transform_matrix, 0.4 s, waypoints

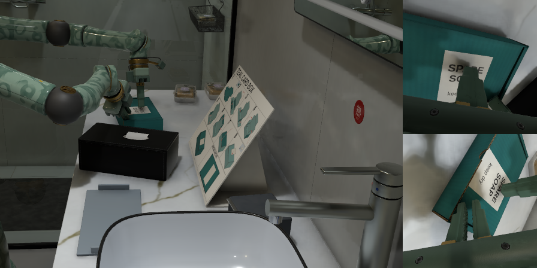R 581 -55 76, 43 53 -74, 46 57 68, 9. L 649 15 81, -1 -30 -95, -5 -95 30, 0. Base. Camera 213 -1659 658, 34 86 -37, 94 -35 5
right matrix: -0.776 0.463 0.429 0.581 0.631 0.571 0.525 -0.055 -0.001 0.678 -0.735 0.076; gripper: 0.009
left matrix: 0.999 -0.047 -0.010 0.649 -0.048 -0.953 -0.299 0.015 0.005 0.299 -0.954 0.081; gripper: 0.000
base: 0.000 0.000 0.000

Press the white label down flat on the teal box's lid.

right matrix: -0.776 0.470 0.420 0.555 0.631 0.574 0.522 -0.067 0.004 0.670 -0.742 0.146; gripper: 0.050
left matrix: 0.999 -0.049 -0.004 0.660 -0.048 -0.955 -0.293 0.015 0.010 0.293 -0.956 0.057
